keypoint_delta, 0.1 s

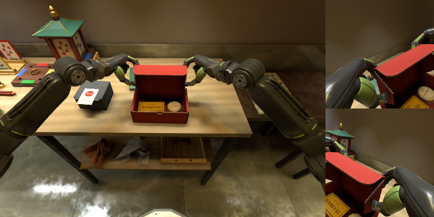R 88 384 473, -53 82 21, -24 -38 89, 38, tips 14 21 124, 23 75 125, 6 74 125, -10 40 65, -22 39 59. L -102 383 476, 54 82 18, -28 38 -88, 41, tips 14 -20 124, 24 -76 125, 6 -75 125, -10 -40 66, -21 -39 59. Base. Head 0 50. Camera 539, 0 77 64, 100 0 0

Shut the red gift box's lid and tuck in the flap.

R496513492503500506501505489t501497500i501500500m500500501r500500501l501500501 L503513492502494520493511475t503482497i499510499m500509498r500500497l500500497 B500500500
